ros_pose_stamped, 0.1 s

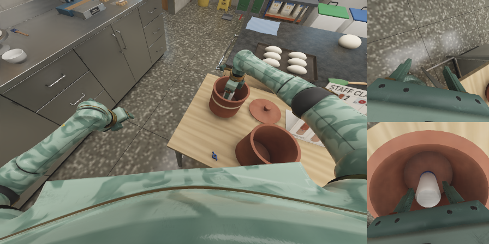R 551 -292 118, -2 -2 -100, 78 -62 0, 72. L 403 258 146, 42 0 -91, 42 -89 19, 80. Base. Camera 103 -5 650, 48 -3 -88, -7 -100 0
right_pose: {position: {x: 0.5512, y: -0.2924, z: 0.1180}, orientation: {x: 0.901, y: 0.433, z: -0.012, w: 0.003}}
right_gripper: {position: 0.0716}
left_pose: {position: {x: 0.4034, y: 0.2576, z: 0.1459}, orientation: {x: 0.949, y: 0.230, z: 0.210, w: 0.048}}
left_gripper: {position: 0.0802}
base: {forward: 0.0000, left: 0.0000, turn_left: 0.000}

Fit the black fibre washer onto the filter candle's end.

right_pose: {position: {x: 0.5516, y: -0.2924, z: 0.1405}, orientation: {x: 0.901, y: 0.433, z: -0.013, w: 0.002}}
left_pose: {position: {x: 0.4033, y: 0.2576, z: 0.1459}, orientation: {x: 0.949, y: 0.230, z: 0.210, w: 0.049}}
